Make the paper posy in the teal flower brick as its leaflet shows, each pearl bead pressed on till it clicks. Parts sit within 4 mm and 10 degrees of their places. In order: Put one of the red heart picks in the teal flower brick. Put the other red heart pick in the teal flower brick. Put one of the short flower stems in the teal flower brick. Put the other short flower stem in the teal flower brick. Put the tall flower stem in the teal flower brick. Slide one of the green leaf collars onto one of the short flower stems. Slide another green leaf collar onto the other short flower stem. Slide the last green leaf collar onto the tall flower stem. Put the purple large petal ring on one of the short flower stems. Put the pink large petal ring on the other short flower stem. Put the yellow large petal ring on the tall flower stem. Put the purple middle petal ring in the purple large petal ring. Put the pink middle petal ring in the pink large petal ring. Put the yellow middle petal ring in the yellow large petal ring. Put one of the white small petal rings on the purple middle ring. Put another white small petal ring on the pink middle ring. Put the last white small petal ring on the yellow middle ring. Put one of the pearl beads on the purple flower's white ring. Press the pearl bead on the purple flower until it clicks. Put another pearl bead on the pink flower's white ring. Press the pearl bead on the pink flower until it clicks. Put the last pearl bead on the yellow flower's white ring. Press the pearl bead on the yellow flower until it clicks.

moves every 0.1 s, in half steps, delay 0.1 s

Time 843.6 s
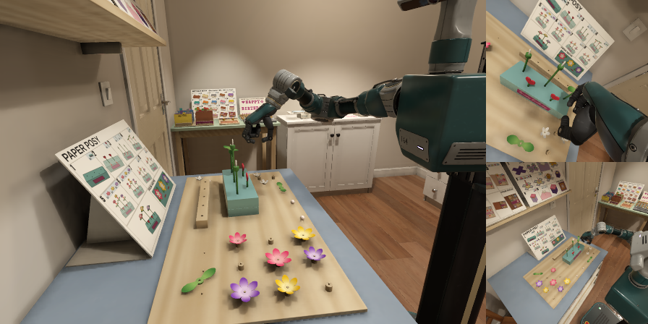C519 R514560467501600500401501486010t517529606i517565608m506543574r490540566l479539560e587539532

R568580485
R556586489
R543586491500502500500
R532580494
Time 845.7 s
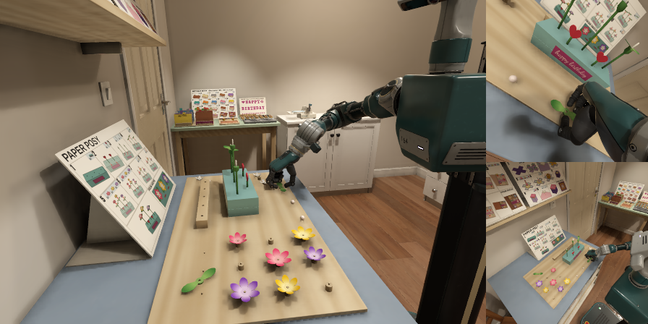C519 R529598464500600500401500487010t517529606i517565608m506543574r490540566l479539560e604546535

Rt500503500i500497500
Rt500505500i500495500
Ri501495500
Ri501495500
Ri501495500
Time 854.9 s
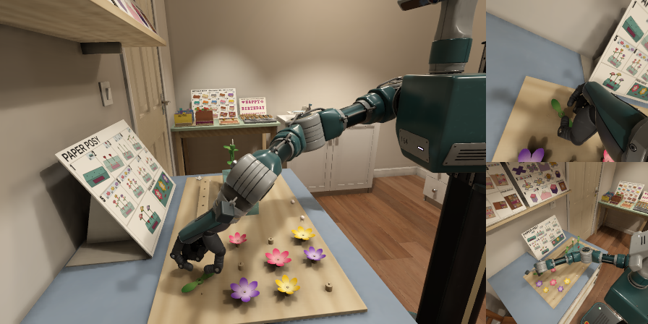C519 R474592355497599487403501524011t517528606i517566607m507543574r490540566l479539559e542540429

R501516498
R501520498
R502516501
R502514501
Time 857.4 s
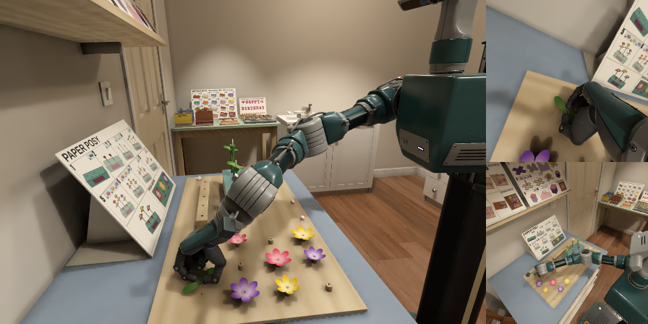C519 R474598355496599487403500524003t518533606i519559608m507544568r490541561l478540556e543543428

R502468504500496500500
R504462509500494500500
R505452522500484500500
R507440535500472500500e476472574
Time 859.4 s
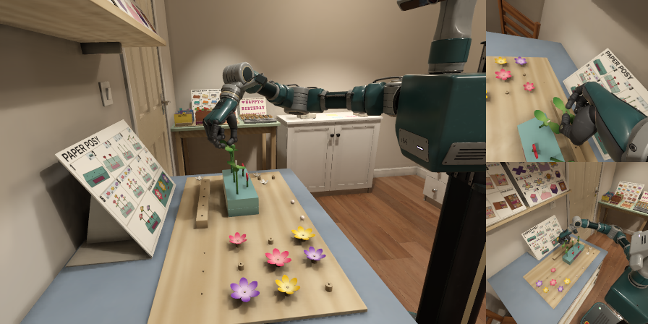C519 R486546431510599491437499423003t518533606i519559608m507544568r490541561l478540556e553525507

R515472579501462498500
R512478566500466500500
R510486550501474498500
R509492536501482498500
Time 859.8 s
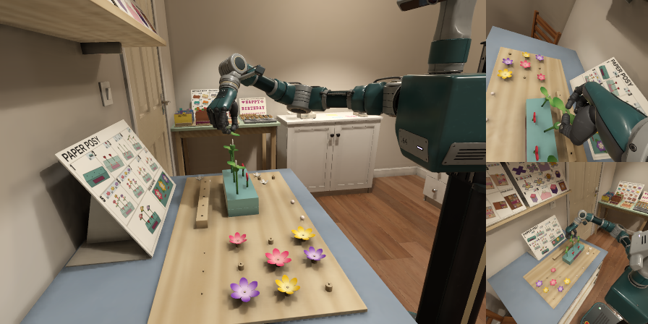C519 R488542446512599494457500410003t518533606i519559608m507544568r490541561l478540556e555525510

R506494518500490500500
hold
hold
hold
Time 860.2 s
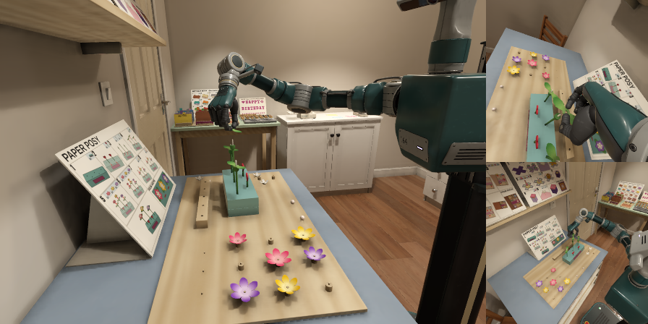C519 R488541449512599494461499408003t518533606i519559608m507544568r490541561l478540556e556525511

hold
R502500497
R503500495
hold
hold
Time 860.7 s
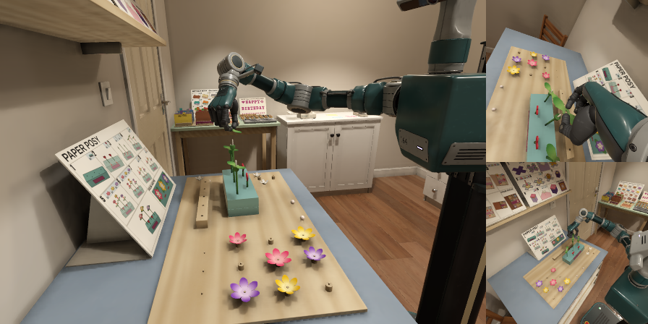C519 R489541448513599494461500408003t518533606i519559608m507544568r490541561l478540556e555525510

hold
R499510497497504493500
R499522497493508489500
R499526497491510488500
R499520497491510488500
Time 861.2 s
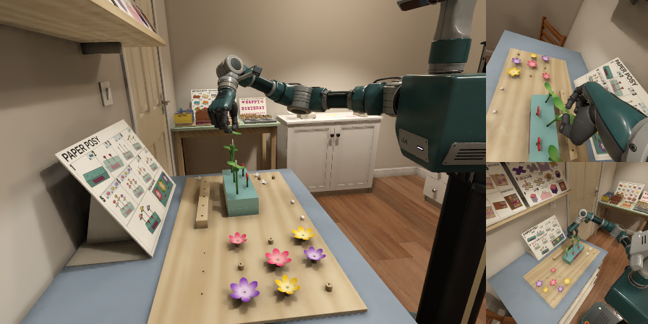C519 R488544448517598491458499409003t518533606i519559608m507544568r490541561l478540556e555526510

R502514497
R502510497
R501510498500500500500
R501512498
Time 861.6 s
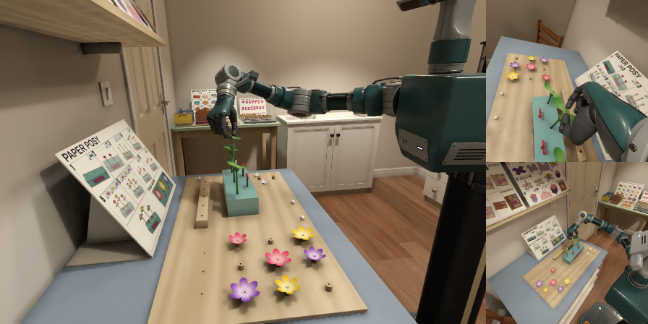C519 R488547448522597487454498411003t518533606i519559608m507544568r490541561l478540556e556529510

R502512497
R504510498
R504510498
R501510498
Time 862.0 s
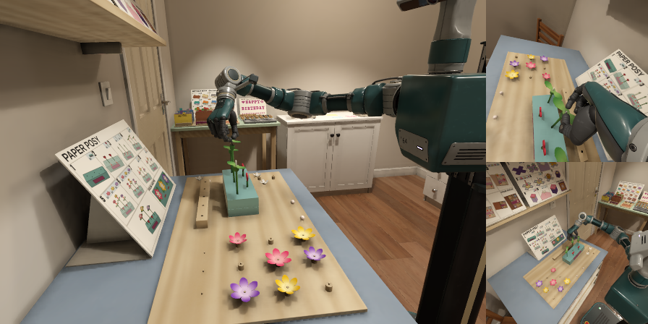C519 R488550448522597486454498411003t518533606i519559608m507544568r490541561l478540556e556530511

R501512498
R502512497t501501500e503502502
Rt500501500i500499500e503500502
Rt500499500i500501500
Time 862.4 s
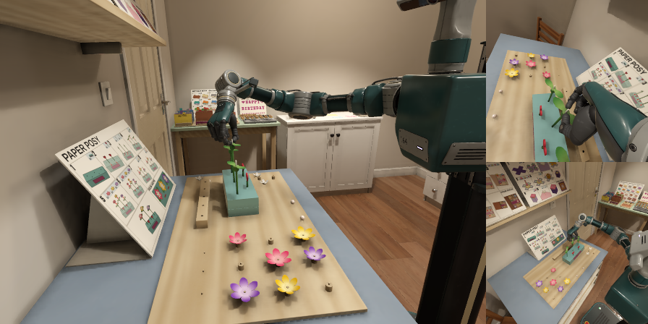C519 R488553448522597486454498411003t518533607i519558608m507544568r490541561l478540556e557531511

Rt500499500i500502500
Rt500498500i500503500
Rt500496500i499506500m500500503r500500502l500500502
Rt500497500m500499504r500499503l500499502
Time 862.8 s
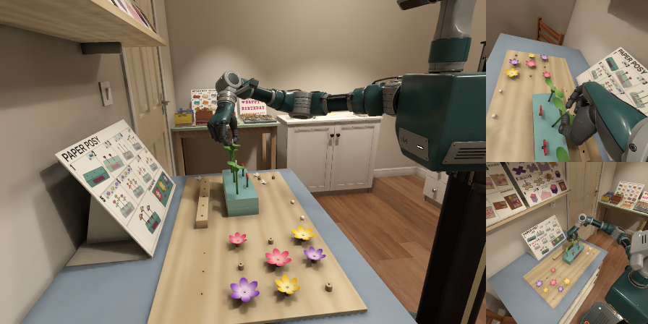C519 R488553448522597486454498411006t518531607i519561608m507544568r490541561l478540556e557531511

Rm500500505r500499503l501499503
hold
Rr500500502
Rl500500501
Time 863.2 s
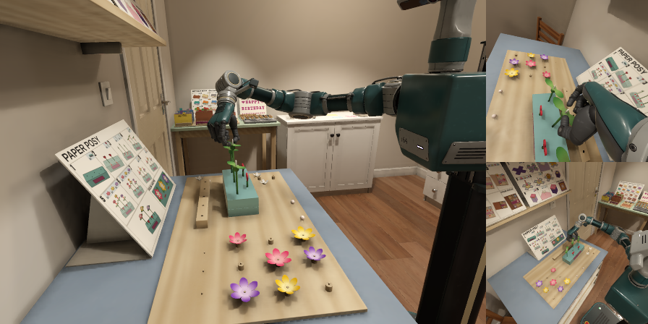C519 R488553448522597486454498411011t518529607i518565608m507544574r491540566l479539559e557531511

Rm500500501
hold
R501496498
R501482498
R502466497t499498500i499502500
R503452488t499492500i499508499
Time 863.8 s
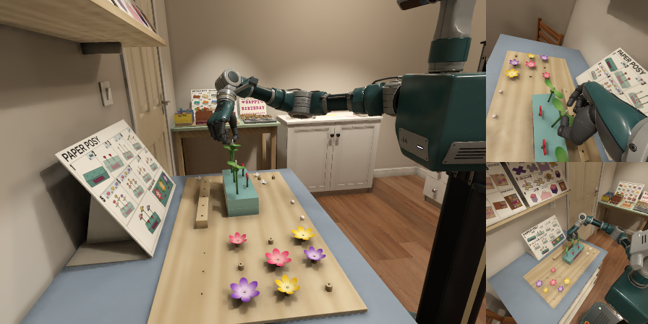C519 R488550448522597486454498411011t518529607i518565608m507544574r491540566l479539560e556530511

R504448474t497488500i498512499
R508458444502500504500t499490501
R509474415504500505500t499495500e477480472
R509496396504498505500t501498500
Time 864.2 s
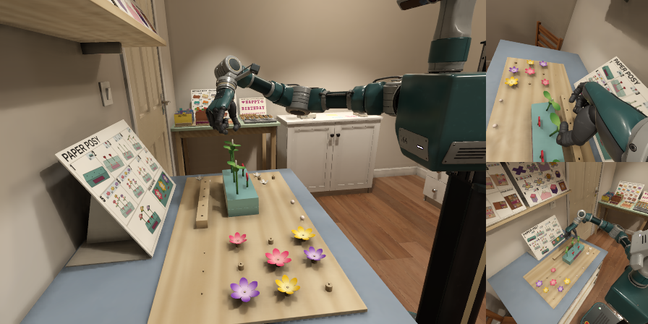C519 R489541437520597488454498411029t516517607i516577607m507544574r491540566l479539560e552525506

R508514393503498507500
R511528392503500507500
R512534395503500507500
R512540395503498507500
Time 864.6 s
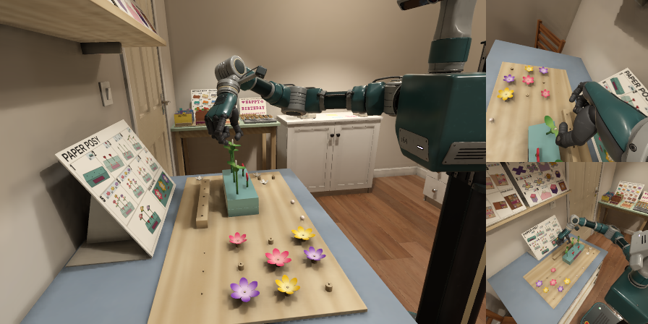C519 R491546415516598491455499411030t516516607i516578607m507544574r491540566l479539560e546526497

R511544397503498507500e474510447
R510544398503500507500e476510446
R510546401503500507500e477510442
R510548401503498507500
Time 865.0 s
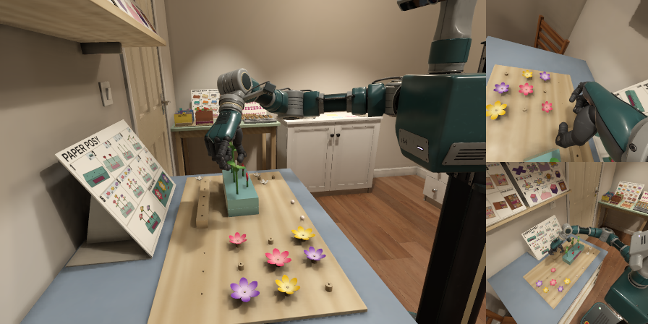C519 R492556394512599493456499410030t516516607i516578607m507544574r491540566l479539560e541528485

R510550401503498507500
R509554403503500507500
R510556406503500507500
R510556406502498508500
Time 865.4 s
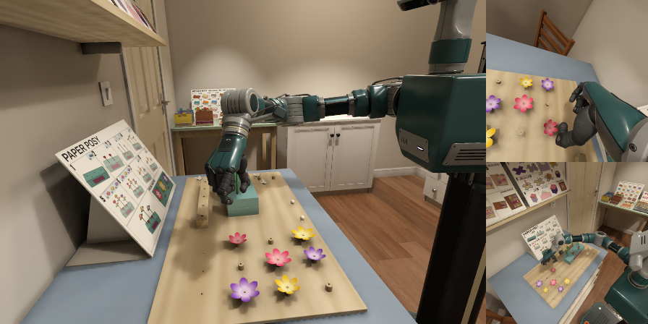C519 R494566376509600496457500410030t516516607i516578607m507544574r491540566l479539560e538531473

R510558406502498508500e494516421
R511560408503500507500e498514422
R509558415503500507500e498498422
R508554425503498507500e503500429
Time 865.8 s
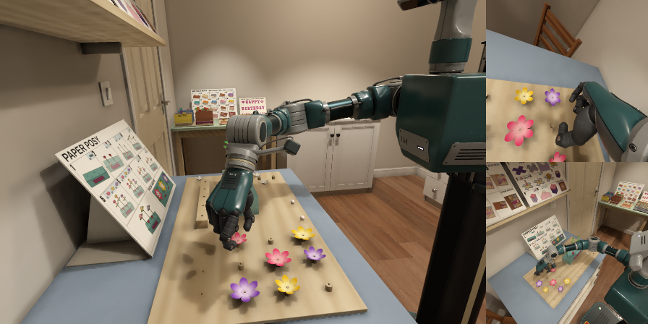C519 R495580354504600499458500409030t516516607i516578607m507544574r491540566l479539560e536535453

R506546440503498507500e507508439
R507538457501500505500e508518456
R505528473e506512471
R502516485501500503500
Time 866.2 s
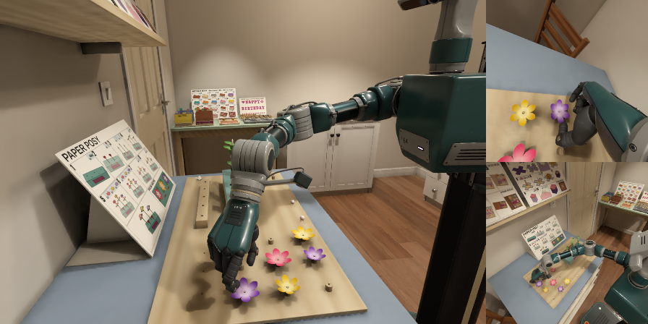C519 R496588344501600500459500409030t516516607i516578607m507544574r491540566l479539560e538536443

hold
hold
hold
hold
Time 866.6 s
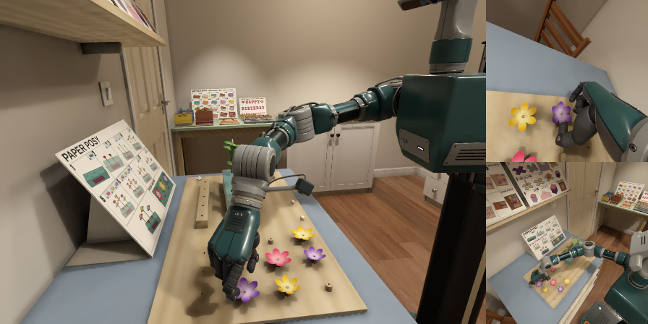C519 R496589344500600501459501409030t516516607i516578607m507544574r491540566l479539560e538536441

hold
R502498504
hold
hold
hold
